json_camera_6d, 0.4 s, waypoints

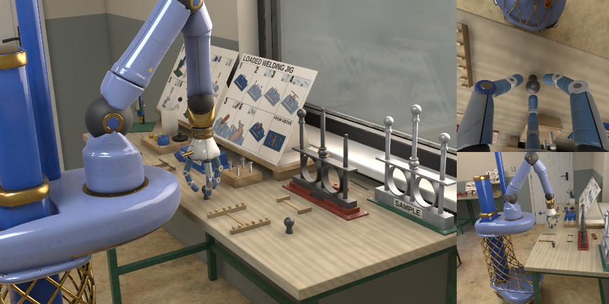R -64 99 1882, 5 95 31, -27 -29 92, 40, tips 0 -28 147, 24 14 146, -24 14 146. Base. Camera 710, -5 -95 -31
{"arm": {"position": [-0.064, 0.099, 1.882], "rotation": [-0.961, 0.128, -0.247, -0.274, -0.287, 0.918], "gripper": 0.040, "thumb": [0.000, -0.028, 0.147], "index": [0.024, 0.014, 0.146], "middle": [-0.024, 0.014, 0.146]}, "base": [0.000, 0.000, 0.000]}

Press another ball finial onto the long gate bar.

{"arm": {"position": [-0.064, 0.098, 1.882], "rotation": [-0.960, 0.129, -0.247, -0.275, -0.287, 0.918], "gripper": 0.030, "thumb": [0.000, -0.021, 0.147], "index": [0.020, 0.012, 0.146], "middle": [-0.020, 0.012, 0.146]}, "base": [0.000, 0.000, 0.000]}
